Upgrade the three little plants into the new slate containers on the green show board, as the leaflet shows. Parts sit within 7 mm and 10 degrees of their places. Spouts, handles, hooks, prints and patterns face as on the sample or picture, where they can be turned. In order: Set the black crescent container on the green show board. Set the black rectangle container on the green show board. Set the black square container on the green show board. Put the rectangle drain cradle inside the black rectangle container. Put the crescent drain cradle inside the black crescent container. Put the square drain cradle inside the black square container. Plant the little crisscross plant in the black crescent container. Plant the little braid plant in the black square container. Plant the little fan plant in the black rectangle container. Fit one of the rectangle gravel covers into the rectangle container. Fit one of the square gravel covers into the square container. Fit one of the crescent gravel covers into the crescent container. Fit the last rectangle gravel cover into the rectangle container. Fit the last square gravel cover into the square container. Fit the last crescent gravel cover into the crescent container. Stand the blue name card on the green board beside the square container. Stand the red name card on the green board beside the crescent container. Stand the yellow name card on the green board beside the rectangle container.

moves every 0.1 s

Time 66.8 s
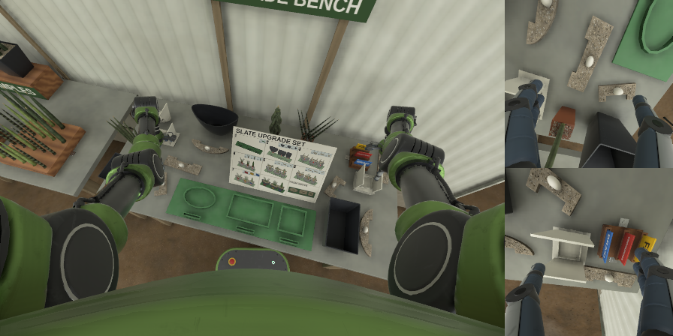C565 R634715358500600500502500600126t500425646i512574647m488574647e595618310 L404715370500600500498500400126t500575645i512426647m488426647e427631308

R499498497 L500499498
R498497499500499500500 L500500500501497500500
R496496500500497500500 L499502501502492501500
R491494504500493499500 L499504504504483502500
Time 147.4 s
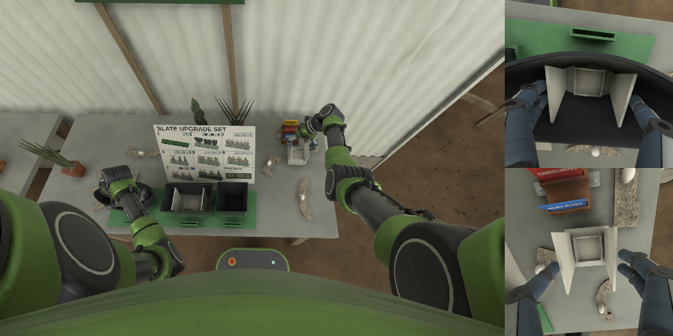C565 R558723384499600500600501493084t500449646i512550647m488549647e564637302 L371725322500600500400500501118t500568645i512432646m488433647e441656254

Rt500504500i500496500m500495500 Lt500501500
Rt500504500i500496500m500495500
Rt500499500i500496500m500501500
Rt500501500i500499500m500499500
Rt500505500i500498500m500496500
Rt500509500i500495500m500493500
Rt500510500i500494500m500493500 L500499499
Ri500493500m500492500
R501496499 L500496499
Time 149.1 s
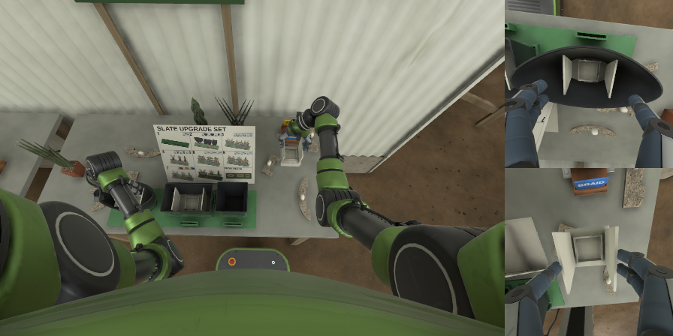C565 R544703372501600497600499496078t500452646i512547647m488547647e559646288 L371705325500600499400500502119t500569645i512432646m488432647e440656255

R452458456 L502478507
R451459455498499499500 L502488503
R451461454 L501494501501500500500
R449464454499499500500
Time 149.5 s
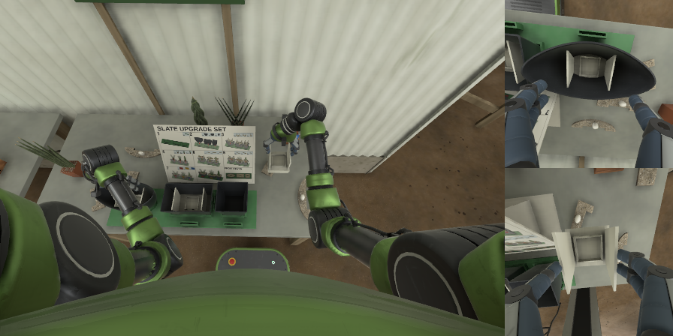C565 R527689357502600496600498497078t500452646i512547647m488547647e554651276 L371701326500600500400500502119t500569645i512432646m488432647e439656257

R447468454
R445473454500499501500
R443478453500499501500
R442485453501499501500
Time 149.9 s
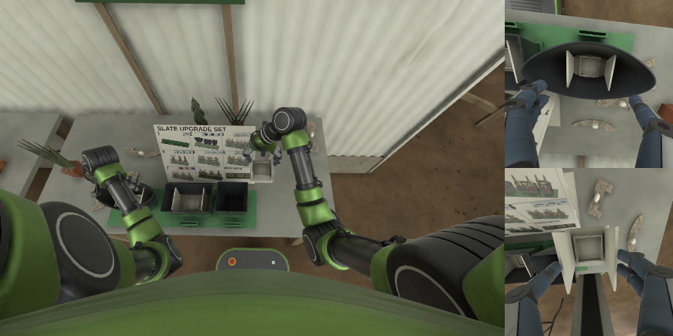C565 R510681344502600496600498498078t500452646i512547647m488547647e550654267 L371701326500600500400500502119t500569645i512432646m488432647e439656257

R441492453502499501500
R441502452502500502500
R444513454502500502500
R454530460
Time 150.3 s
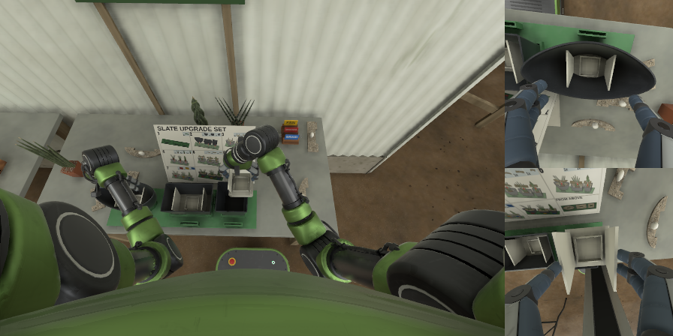C565 R488682327501600499600499498078t500452646i512547647m488547647e548655259 L371702326500600500400500502119t500569645i512432646m488432647e440656257

R466544469501500501500
R481552480501500501500
R492551490
R499540497
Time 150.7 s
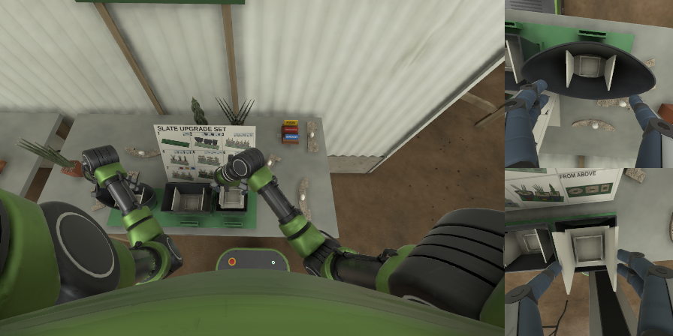C565 R481698320501600500600499498078t500452646i512547647m488546647e551656253 L371702327500600500400500502119t500569645i512432646m488432647e440656257

R501527499
hold
R501505499
L501499499
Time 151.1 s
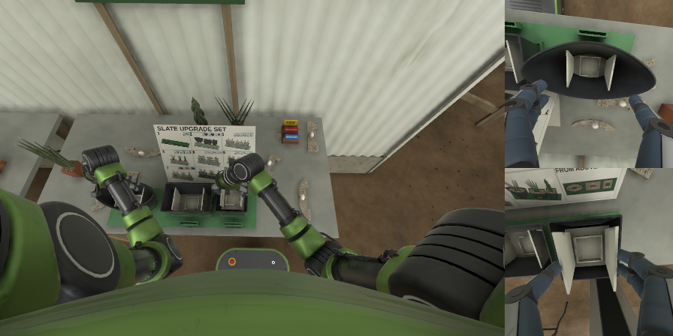C565 R481704320500600500600500498078t500452646i512547647m488547647e551656252 L371702326500600500400500502119t500569645i512432646m488432647e439656257

hold
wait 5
R501501499
R501503499
R501507500
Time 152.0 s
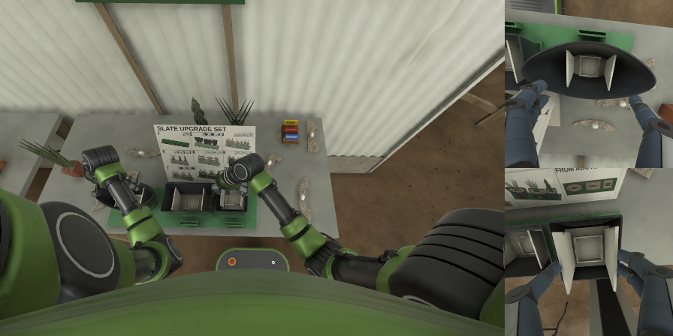C565 R481704320500600500600500498078t500452646i512547647m488547647e551656252 L371702327500600500400500502119t500569645i512432646m488432647e439656257

R500511500500501501500
R500515500
R500518499
R501520499
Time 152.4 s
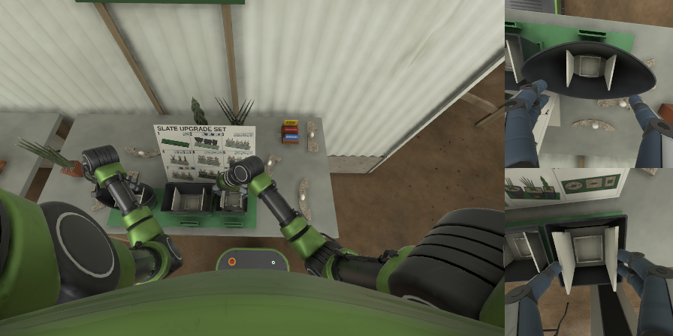C565 R480709321500600500600500498078t500452646i512547647m488547647e551656252 L371702327500600500400500502119t500569645i512432646m488432647e439656257

R501519498
R501516499
R501513499
R501511499
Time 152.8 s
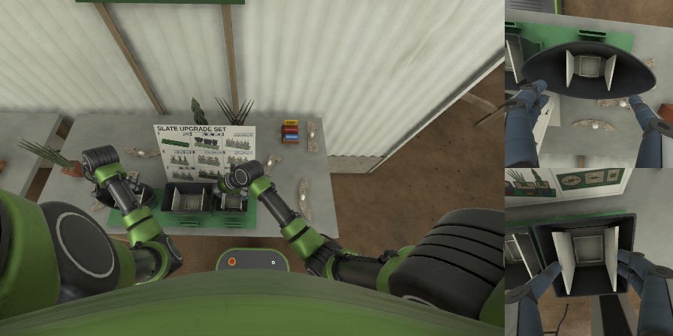C565 R480715321500600500600500497078t500452646i512547647m488547647e551656252 L371702327500600500400500502119t500569645i512432646m488432647e439656257

R501509499
R501507499
R501504499
R501502499
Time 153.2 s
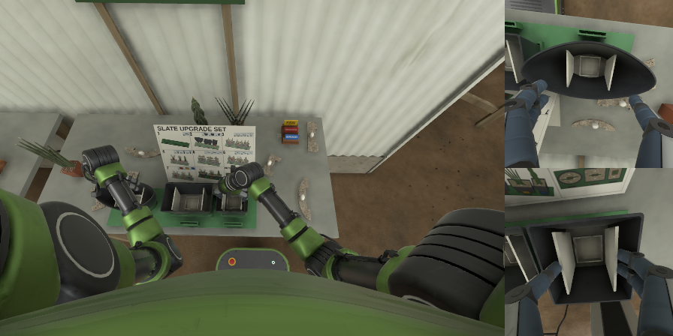C565 R480718321500600500600500498078t500452646i512547647m488546647e551656252 L371702327500600500400500502119t500569645i512432646m488432647e440656257

hold
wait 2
Rt500505500i500497500m500496500 L501498499
R501498499t500501500i500500501m500500501
R501495499t500498500i500502500m500502500 L500497502500500498500
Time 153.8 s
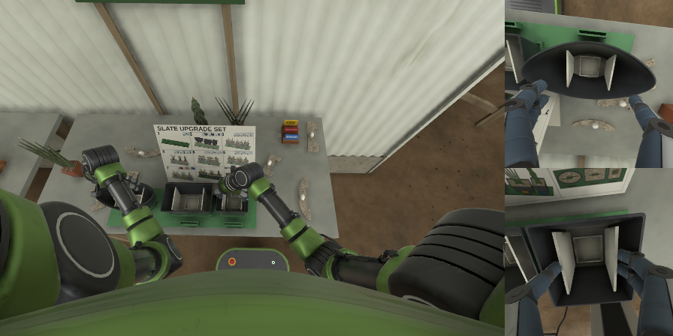C565 R480718321500600500600500498079t500452646i512547647m488547647e551656252 L371701327500600500400500502119t500569645i512432646m488432647e439656257

R501491499t500497500i500502500m500502500 L498496505501501496500
R501481499 L496492512501501492500
R504472501500501501500t500499500 L494489519502501487500
R519469510495507503500i500501500m500502500 L490482529504502481500
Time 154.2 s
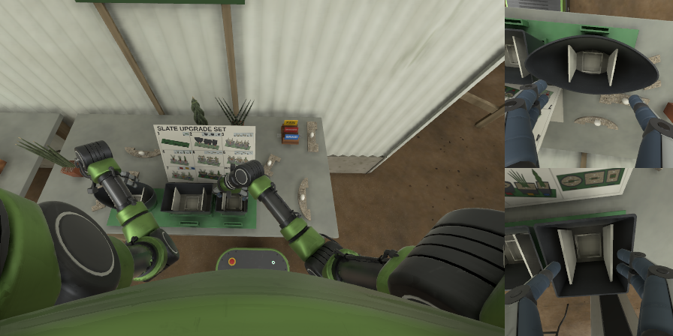C565 R480714321499600500600501497083t500449646i512549647m488549647e552656252 L370700329506600501400506503119t500569645i512432646m488432647e435655262

R538472520490515506500i500501500 L487477536505503475500
R557483529484523509500 L484471543507504471500
R568493533482528511500 L484468545507504469500
R574504534481530512500t500499500 L485468542508504470500
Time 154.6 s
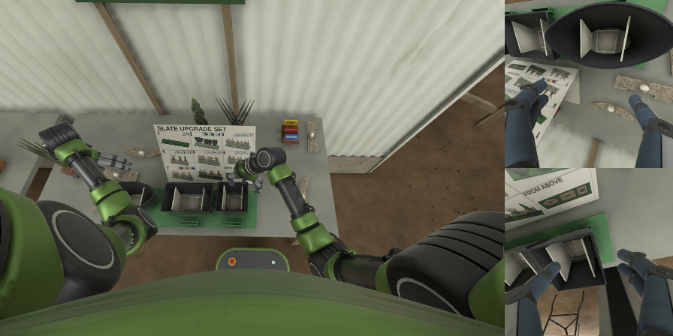C565 R493706327491599489598507479084t500449646i512549647m488550647e554656252 L367693342535594505406534507119t500569645i512432646m488432647e419648277

R576510533481530512500 L488470536507503473500
R578514531482529511500 L491477526506502480500
R578517529482529510500 L495484516504501487500
R578520527483529510500 L498491508
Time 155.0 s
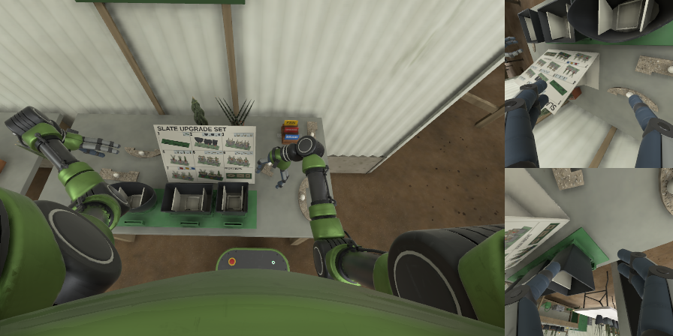C565 R522710339467591473580511441085t500448646i512549647m488550647e557656258 L363683354562578510422561514119t500569645i512432646m488432647e405637287

R578521525483530510500
R579521524484530510500
R578521523484529509500
R570519520486526508500
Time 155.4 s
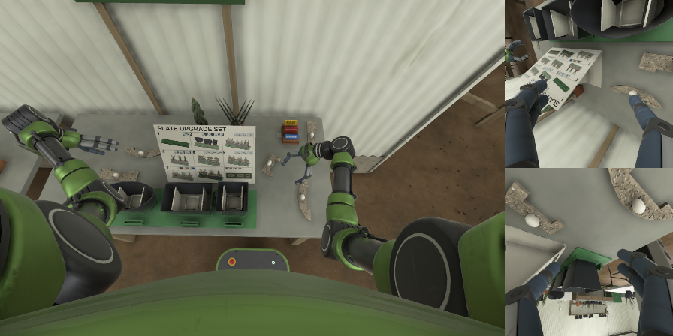C565 R547717348446579471553505416085t500448646i512549647m488550647e563653268 L362682356564576511423562515119t500569645i512432646m488432647e403636288

R560516516488523506500
R544511510492517504500
R529507506495511502500
R514503502498506501500
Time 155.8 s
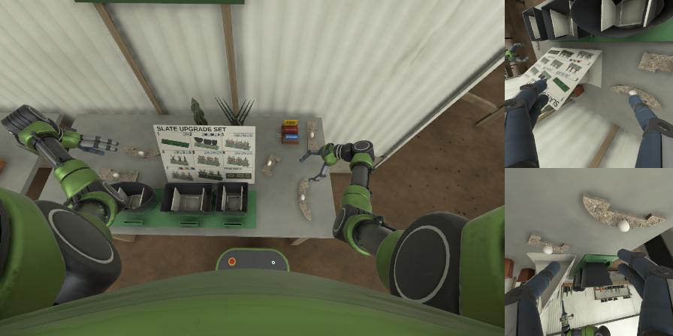C565 R563721352435572475534498406085t500448646i512549647m488550647e571650276 L362682355564576511423562515119t500569645i512432646m488432647e403636287

hold
R502500499
hold
hold
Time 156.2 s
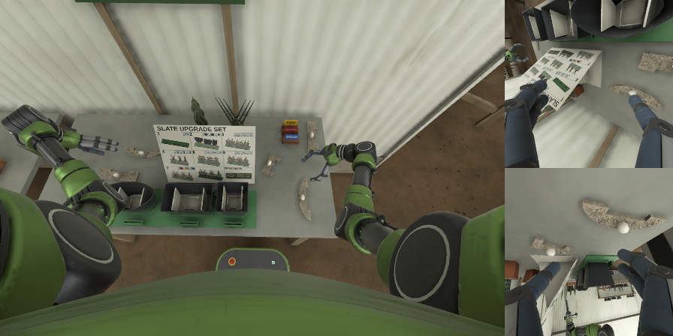C565 R565721353434571477531497405085t500448646i512549647m488550647e572650277 L362682355564576511423562515119t500569645i512432646m488432647e403636288

B502502500
B507506500
B515513500
B523520500
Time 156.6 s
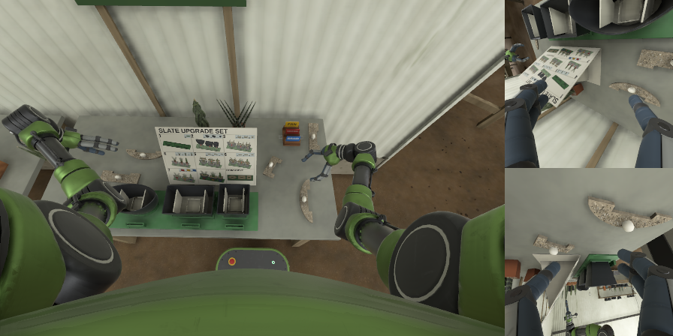C565 R564721354434571477531498405085t500448646i512549647m488550647e571650278 L362681357563577511423562515119t500569645i512432646m488432647e402636288

B531527500
L497503502500500499500 B537533500
B543538500
B547541500
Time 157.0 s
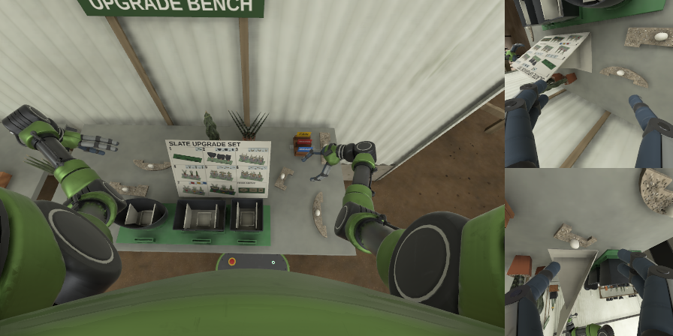C565 R565722353434571477531497405085t500448646i512549647m488550647e574650275 L362682356564576511423562515119t500569645i512432646m488432647e405636285

B550543500
L500499498 B551545500
B551546500
B550545500
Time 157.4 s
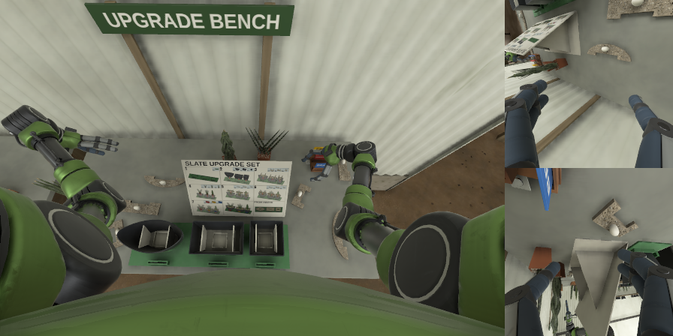C565 R565722353434572477531497405085t500448646i512549647m488550647e572650277 L362682355564576511423562515119t500569645i512432646m488432647e403636287

B548542500
B545539500
B541535500
B535531500
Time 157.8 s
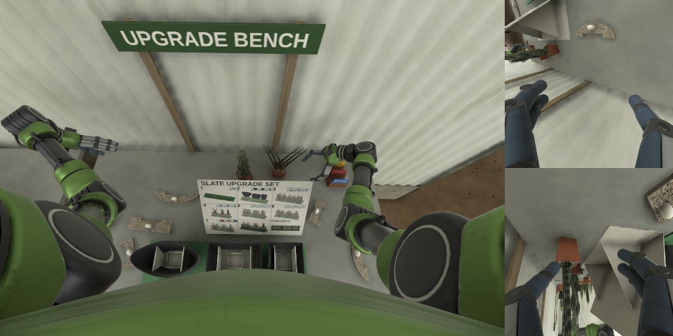C565 R566722352434572476531497405085t500448646i512549647m488550647e575650273 L363683355564576511423563515119t500569645i512432646m488432647e406636284

B528525500
B520518500
B512510500
hold
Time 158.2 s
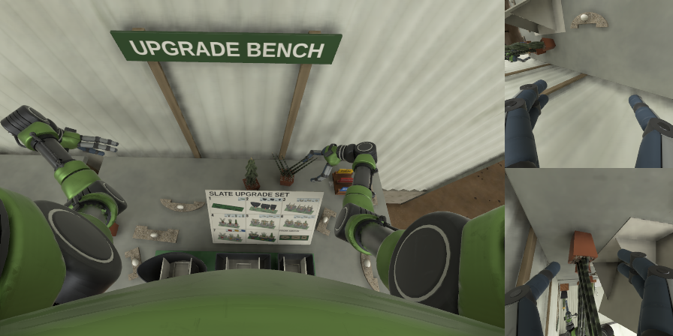C565 R566722352434572476531497405085t500448646i512549647m488550647e574650274 L363683354564576511423563515119t500569645i512432646m488432647e405636285

hold
hold
hold
hold
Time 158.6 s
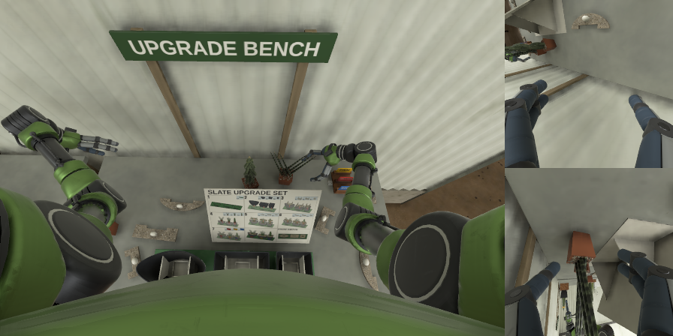C565 R565721353434571477531498405085t500448646i512549647m488550647e571650277 L362682356564576511423562515119t500569645i512432646m488432647e402636288

hold
hold
hold
hold
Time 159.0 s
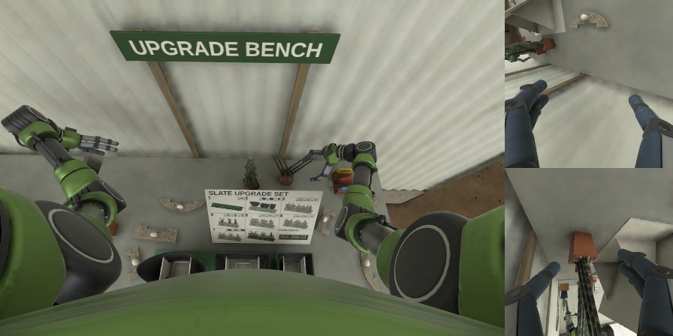C565 R565722353434572476531497405085t500448646i512549647m488550647e572650276 L363682355564576511423563515119t500569645i512432646m488432647e403636287

hold
hold
hold
R500500499t500499500i500502500m500501500
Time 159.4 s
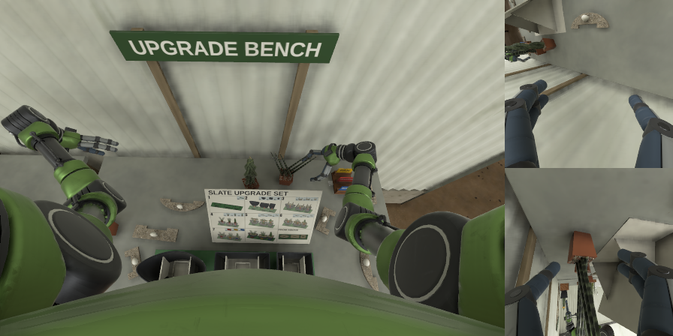C565 R565722353434572477531497405085t500448646i512550647m488550647e572650277 L362682355564576511423562515119t500569645i512432646m488432647e403636288

R498502498500503502500
R497504495500507505500
R494508492500514510500
R492511489500520514500
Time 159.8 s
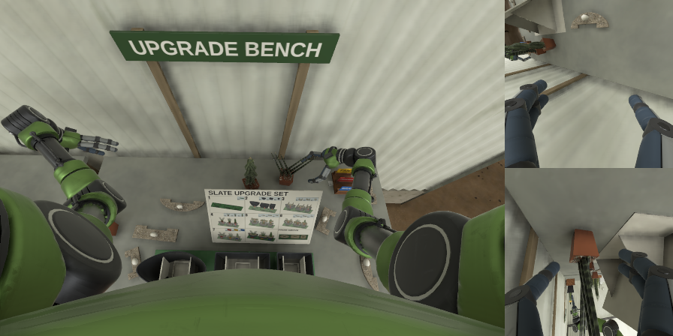C565 R564723352429568481524498403086t500448646i512551647m488551647e572651274 L362682355564576511423562515119t500569645i512432646m488432647e403636287

R491515487500525516500
R493517487500527517500
R495518488500525515500
R496518491500520513500
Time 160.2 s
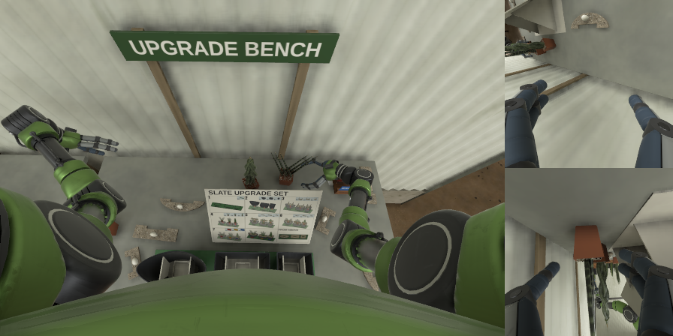C565 R561728349415553504495500400086t500448646i512551647m488551647e569654266 L362682355564576511423562515119t500569645i512432646m488432647e403636288

R494514495500513508500
R492509498
R493504500
hold
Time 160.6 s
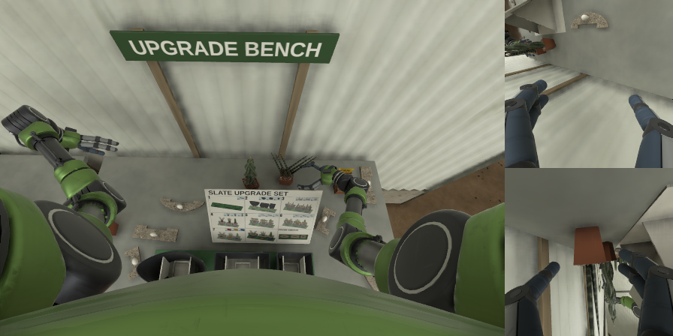C565 R558732348413547514484499401086t500448646i512551647m488551647e568654263 L362682356564576511423562515119t500569645i512432646m488432647e403636288

hold
hold
hold
R497500499501500500500
R492502500
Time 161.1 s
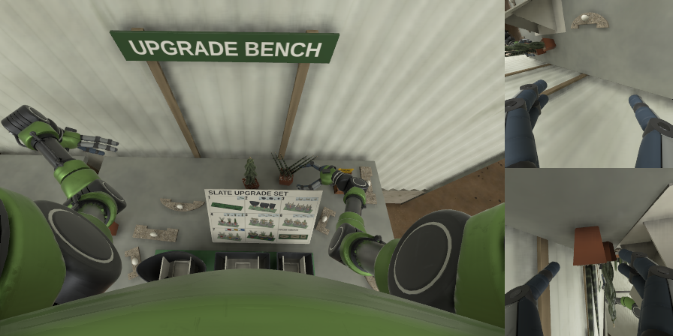C565 R557732348413547514484500401086t500448646i512551647m488551647e567654263 L362682356564576511423562515119t500569645i512432646m488432647e403636288

R483505502
R475507503501501501500
R472508503
R473508503
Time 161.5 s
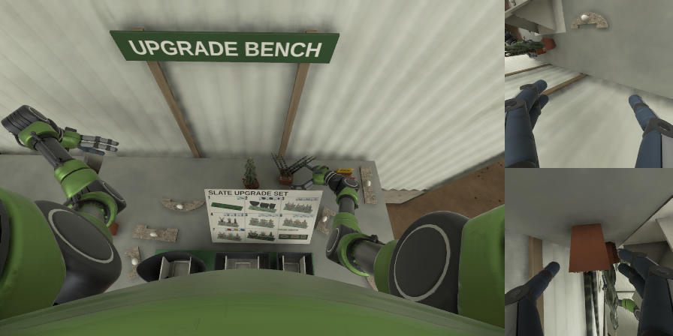C565 R550734349413547515483501401086t500448646i512551647m488551647e566654263 L362682356564576511423562515119t500569645i512432646m488432647e403636288

R478507503
R483505502
R488503501
R493502500
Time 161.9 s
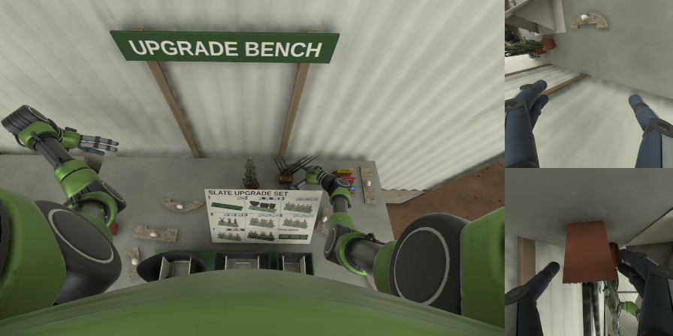C565 R544736351413546515483501401086t500448646i512551647m488551647e564654264 L362682356564576511423562515119t500569645i512432646m488432647e403636288

R496501500
hold
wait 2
Rt500503500i500498500m500497500
Rt500504500i500497500m500496500
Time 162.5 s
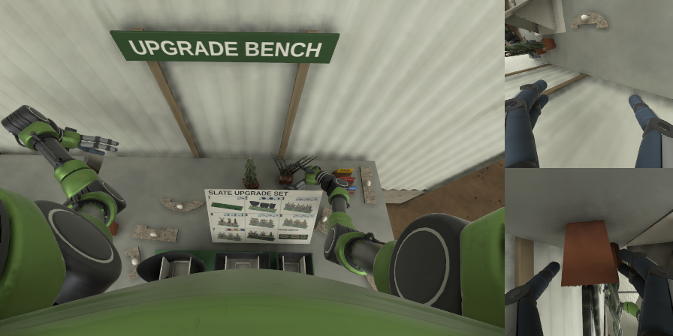C565 R542737351413546515483501401084t500449646i512550647m488550647e564654264 L362682356564576511423562515119t500569645i512432646m488432647e403636288

Rt500504500
Rt500504500i500496500m500496500
Rt500504500m500496500
Rt500504500i500496500m500496500
Rt500504500i500496500m500496500
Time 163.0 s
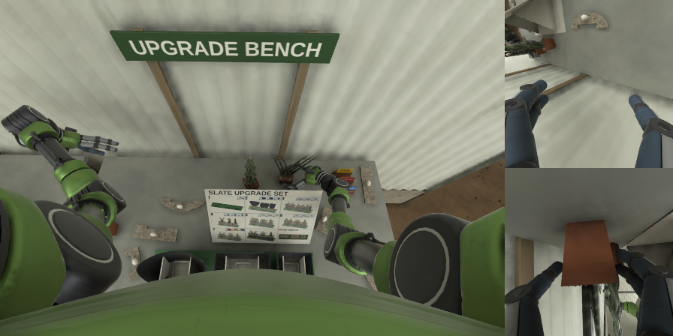C565 R542736351413546515483501401074t500454646i512546647m488545647e564654264 L362682356564576511423562515119t500569645i512432646m488432647e403636288

Rt500505500i500496500m500496500
Rt500505500i500496500m500496500
Rt500505500i500496500m500495500
Rt500505500i500495500m500495500
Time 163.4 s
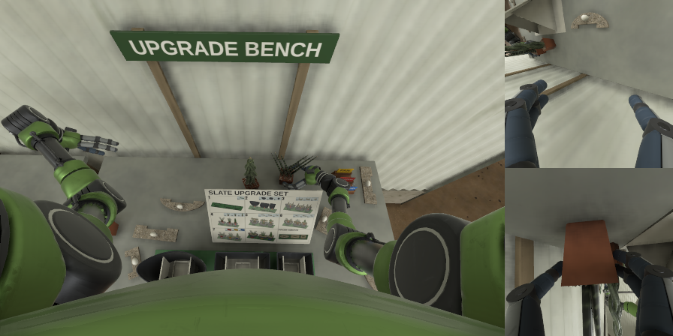C565 R542736351413546515483501401064t500460646i512542647m488540647e564654264 L362682356564576511423562515119t500569645i512432646m488432647e403636288

Rt500505500i500495500m500495500
Rt500505500i500495500m500495500
Rt500505500i500495500m500500499
Rt500500499i500495500
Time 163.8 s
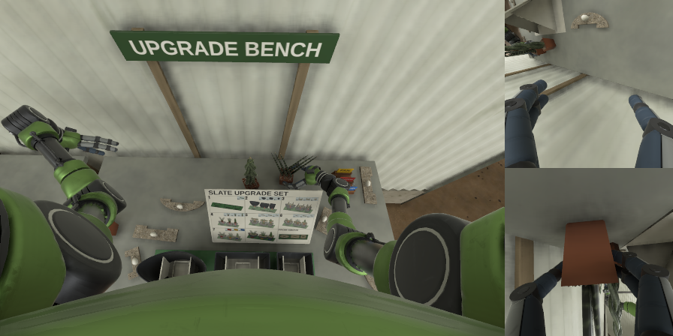C565 R542736351413546515483501401056t500464646i512536647m488538647e564654264 L362682356564576511423562515119t500569645i512432646m488432647e403636288

Ri500494500
Rt500506499i500495499m500494500
Rt500514498i500492498m500490499
R501499499t500520496i500488497m500487498
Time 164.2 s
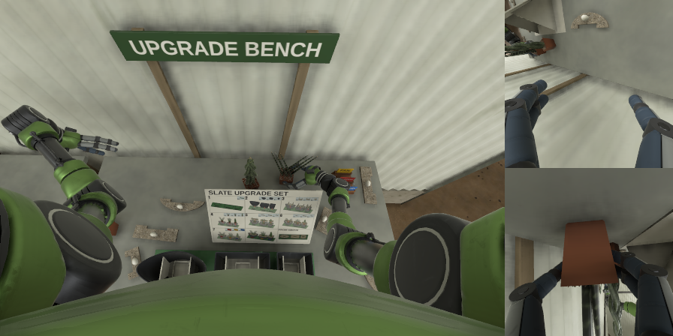C565 R542737351413546515483501401054t500464645i512534647m488536646e564654264 L362682356564576511423562515119t500569645i512432646m488432647e403636288

R501496499 L503497500
R502491498i500487497m500486498 L505494502500500499500
R508485495501502500500i500486497 L510489506500500498500
R517481490501505501500 L514485509500500497500
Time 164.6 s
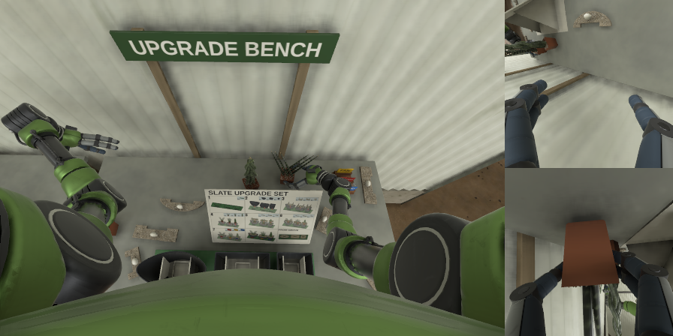C565 R543734350413547516483501402053t500466645i512535647m488536646e563655261 L364681356565575511424563515119t500569645i512432646m488432647e403636288

R531481481501510501500 L518480513499499497500
R543482474500514501500 L521478515499499497500
R551486468500517501500 L518480513499499497500
R554488465500519500500 L514485509
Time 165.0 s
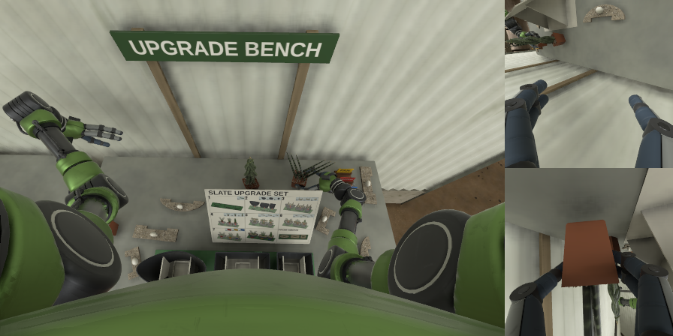C565 R558728342416546531466501406053t500466645i512535647m488537646e559657249 L370674362567573511426566513119t500569645i512432646m488432647e404635291

R554490463500521500500 L508491504
R553491462499522500500 L504496501
R552492462499522500500
R552493462499523500500
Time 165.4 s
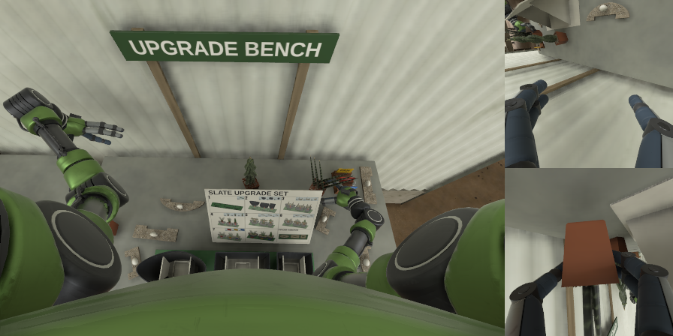C565 R576725330427546550444501417053t500466645i512535647m488536646e551656240 L371672363568573511427567513119t500569645i512432646m488432647e405634292

R554493464499524500500
R556494466499525499500 L501499499
R558494471499525499500
R560495476499526499500
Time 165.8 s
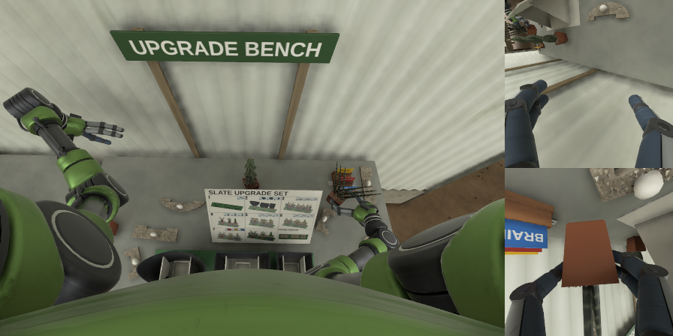C565 R595723320445547569422500437053t500466645i512535647m488536646e544656239 L371672363568572511427567513119t500569645i512432646m488432647e405634292

R562496483499526500500
R563497489500525500500
R565496495500525499500
R564497498500524499500
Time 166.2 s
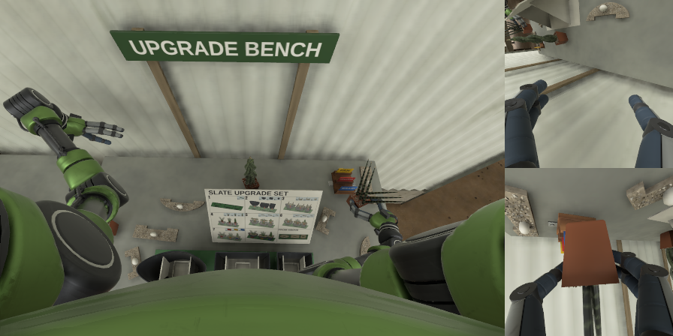C565 R616722317467548582407500462053t500466645i512535647m488537646e545656242 L371672363568573511427567513119t500569645i512432646m488432647e405634292

R561496500500523499500
R555497500500520499500
R543497501501516499500
R528498500500511499500
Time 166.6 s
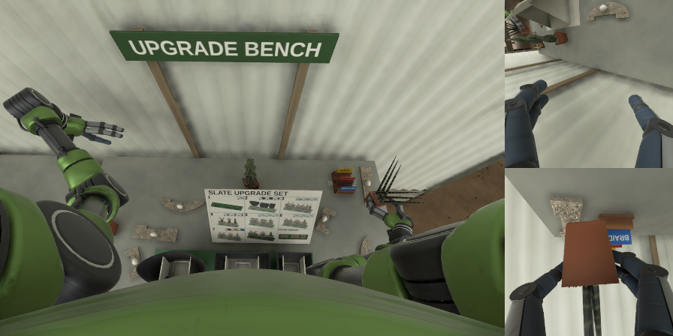C565 R634721317486547587401501484053t500466645i512535647m488536646e550656243 L371672363568573511427567513119t500569645i512432646m488432647e404634292

R515498500
R506499499
R502499499500501500500
hold
hold
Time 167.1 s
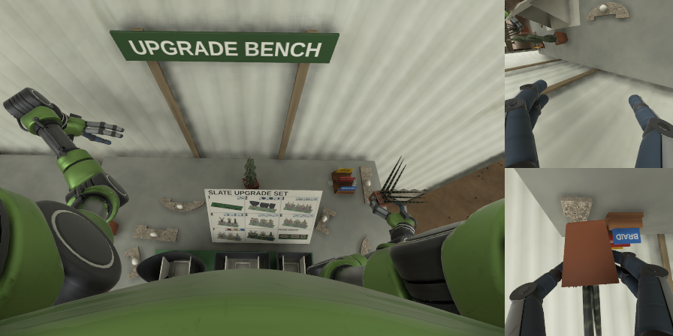C565 R637721317490548587401502487053t500466645i512535647m488537646e551656244 L371672363568573511427567513119t500569645i512432646m488432647e404634292

hold
hold
R500500499
hold
hold
R500500499
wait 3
B498503500
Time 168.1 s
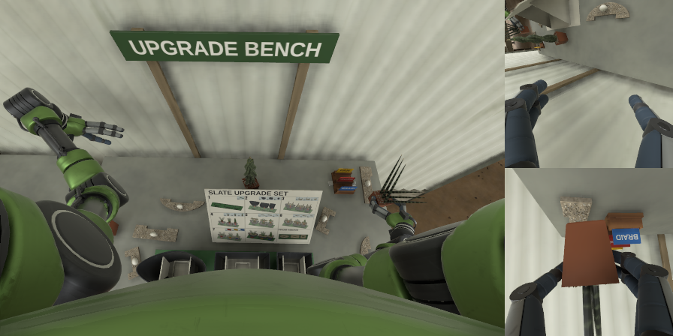C565 R636721317490548587401502487053t500466645i512535647m488537646e551656244 L371672363568573511427567513119t500569645i512432646m488432647e404634292

B492510500
B482521500
B473532500
B466540500
